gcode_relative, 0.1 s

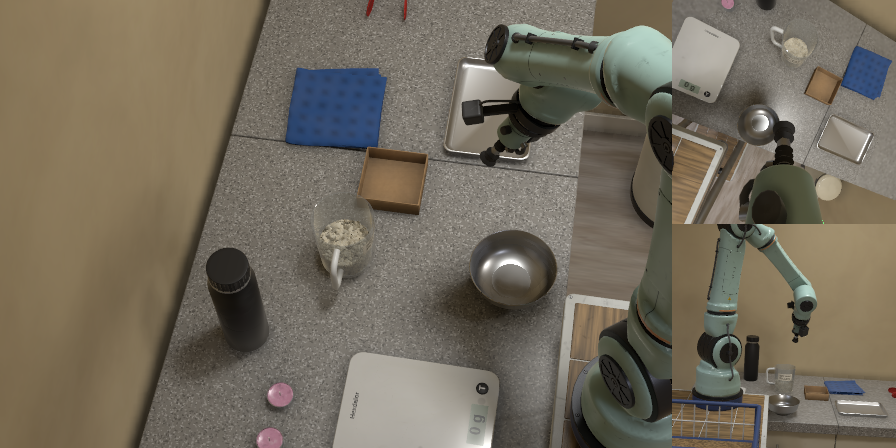R 496 -324 277, 46 10 -88, 58 -78 22, 40. Camera 455 536 1522, 15 -50 -85, -98 -19 -6

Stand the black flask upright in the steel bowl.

G91 G1 X20.4 Y10.3 Z0.3 A1.3 B-2.1 C0.3 S40.0
